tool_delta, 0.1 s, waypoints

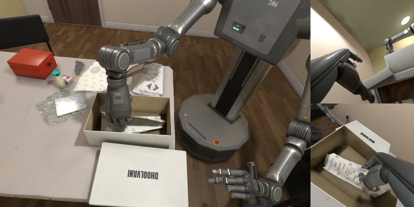R -74 558 448, 2 92 40, 7 39 -92, 0, tips 23 63 141, 25 77 151, 5 76 149, -15 80 144, -33 88 130. L 255 630 225, -98 19 7, 19 97 16, 77, tips 18 10 148, 25 -122 149, 7 -48 76, -12 -44 70, -25 -45 64. Camera 1367, 5 74 67, 100 -7 0

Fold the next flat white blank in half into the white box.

R500500500498500500505t499490505i499502500m500502500r501504500l501502500 L501500501500500500499t501500500i500500500m500500501r500500499l500500500
